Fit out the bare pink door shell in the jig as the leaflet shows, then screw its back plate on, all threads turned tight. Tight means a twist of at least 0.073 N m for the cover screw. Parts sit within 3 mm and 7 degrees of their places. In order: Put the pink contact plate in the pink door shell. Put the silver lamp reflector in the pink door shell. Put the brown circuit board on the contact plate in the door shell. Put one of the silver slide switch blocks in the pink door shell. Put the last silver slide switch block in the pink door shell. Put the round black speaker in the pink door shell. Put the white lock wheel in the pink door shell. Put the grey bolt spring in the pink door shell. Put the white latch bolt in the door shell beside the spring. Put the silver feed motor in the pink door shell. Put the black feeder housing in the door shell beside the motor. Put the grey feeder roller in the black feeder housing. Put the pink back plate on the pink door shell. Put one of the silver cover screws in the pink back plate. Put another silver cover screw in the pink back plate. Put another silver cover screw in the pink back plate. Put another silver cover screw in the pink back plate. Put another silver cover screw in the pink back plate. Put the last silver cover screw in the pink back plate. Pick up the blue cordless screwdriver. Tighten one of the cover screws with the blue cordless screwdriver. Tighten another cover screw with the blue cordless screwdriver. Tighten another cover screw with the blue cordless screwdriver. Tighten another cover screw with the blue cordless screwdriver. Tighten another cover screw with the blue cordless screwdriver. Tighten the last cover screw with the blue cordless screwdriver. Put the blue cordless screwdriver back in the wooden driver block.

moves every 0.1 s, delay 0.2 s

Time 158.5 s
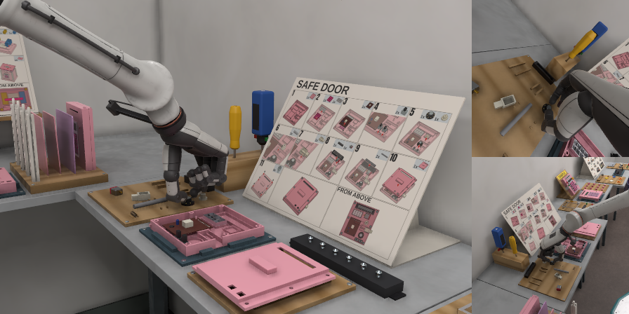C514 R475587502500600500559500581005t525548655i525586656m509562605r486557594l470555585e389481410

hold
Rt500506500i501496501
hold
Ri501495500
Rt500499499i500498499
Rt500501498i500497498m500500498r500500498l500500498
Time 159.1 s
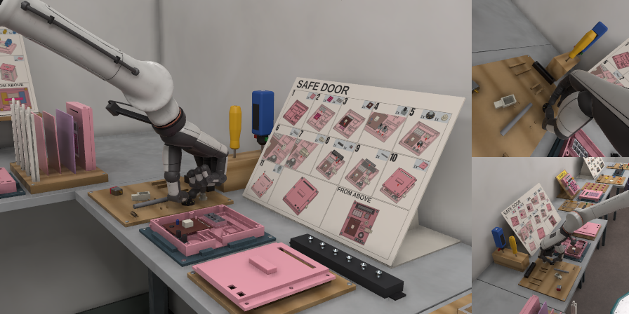C514 R475587502500600500559500581000t525552655i526583658m509562605r486557594l470555585e389481410

Rt500502498m500499495r500500496l501500496
R500498500t500503499i500497499r500500496l501501496
R500496500m500500495r500500496l501501496
R499493499m500500496r500500496l501501497
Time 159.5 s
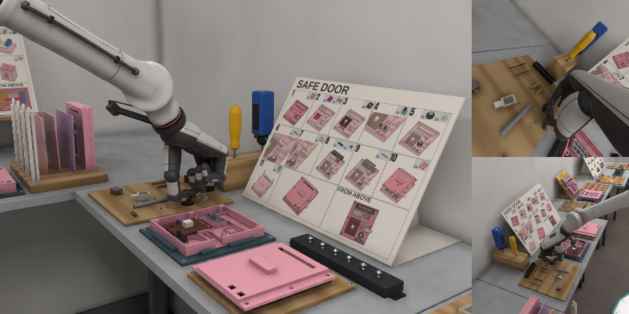C514 R475587502500600500559500581000t524551654i526581657m509561601r486557590l470556581e389481410

R499489499i500498499m500501496r500501496l500501497
R500485499
R500483498500499500500r499502499
R501483492500496500500
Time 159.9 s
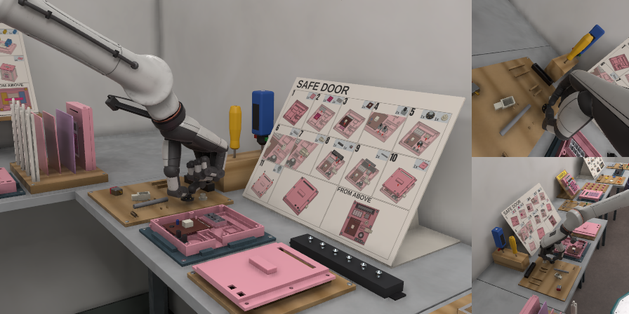C514 R475582501500600500559500581000t524551654i526581657m509562596r486558586l470557577e388480409

R502486483500492500500
R504490473500487500500
R504494465500484500500
R505497460500481501500
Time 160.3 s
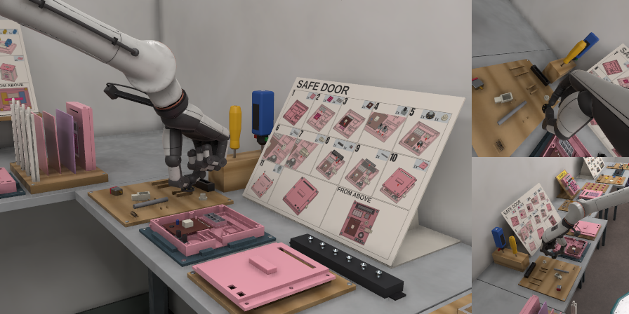C514 R476577495500600500549500587000t524551654i526581657m509562596r486559586l469557577e386479405

R506499457500479501500
R507500454500478501500
R507501450500476501500i501497499r500500499
R508502446499474501500t501503499m500500499
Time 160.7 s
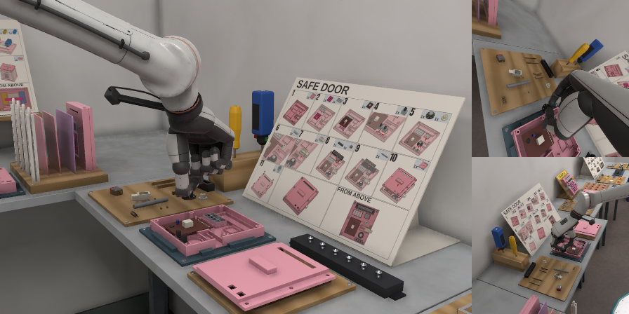C514 R479577473501600501515499599000t524551654i526581657m509562596r486559586l469557577e388479400

R507504450499476502500r500501498l501500499
R506506458499480502500
R504509469498486502500
R502511482498492502500
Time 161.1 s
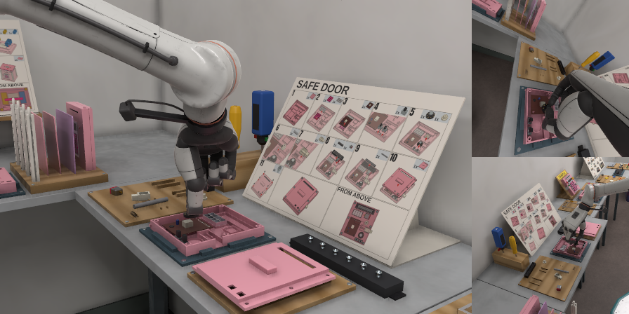C514 R482579453502600502482498598000t525551655i526581657m509562595r486559584l470557576e396481398

R500510491498495501500
R499507497t500503499
R499503500i500498499r500500501l500500501
Rm500500501
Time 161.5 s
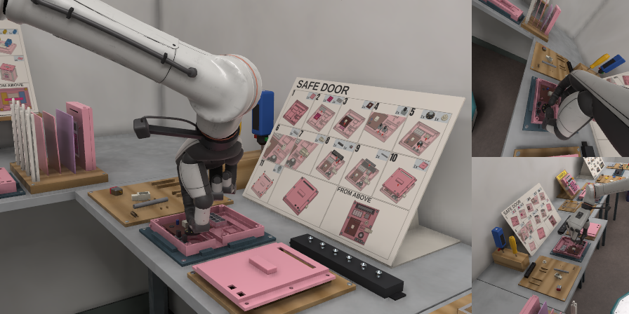C514 R482582450501600501476499597000t525551655i526581657m509562595r486559584l470557576e400482398

R499500500
Rt500502499
hold
hold
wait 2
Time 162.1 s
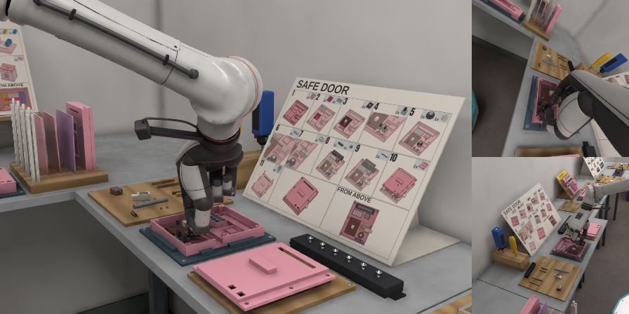C514 R482583450500600500476500597000t525552655i526581657m509562596r486559585l469557577e401482398

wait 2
R500501500501500499500
R500502500501500495500
R499503500501500493500
R498503500502500492500
R499503500502500494500
R499503500
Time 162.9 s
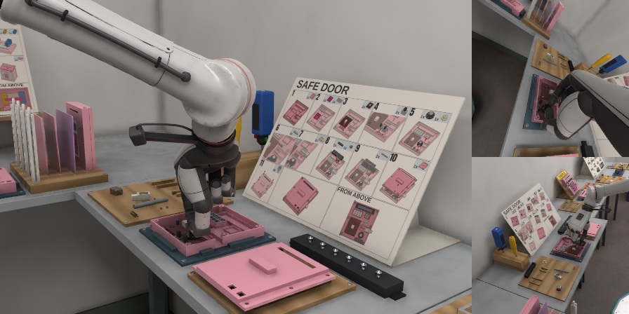C514 R482584450507600502476500597000t524552655i526581657m509562596r486559585l469557577e397481397

R499502500500499499500
R499502500
hold
R498500500
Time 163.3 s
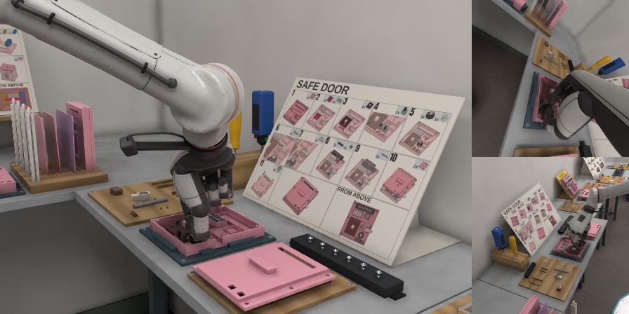C514 R483585450512599503475500597000t524552655i526581657m509562596r486559585l469557577e396481397

R497500500
R498501500
R500501500500501502500
R501501501499501506500
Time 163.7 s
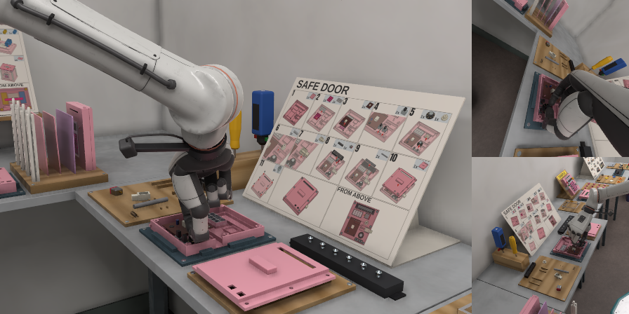C514 R482586450512599503475500597000t524552655i526581657m509562596r486559585l469557577e396480397

R503501501498501509500
R503502501497501510500
R502501500498500508500
R500500500499500504500
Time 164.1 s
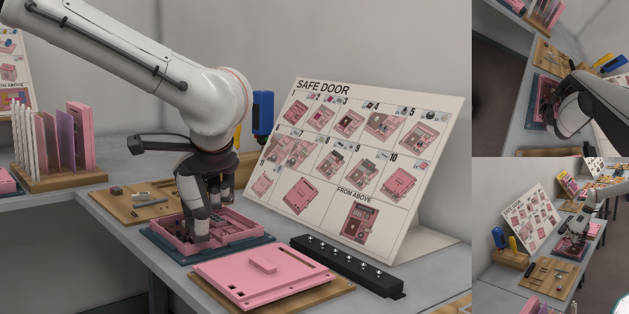C514 R483586450502600501477500597000t524552655i526581657m509562596r486559585l469557577e403483398

hold
R499500500
hold
Rt500501500i500499500
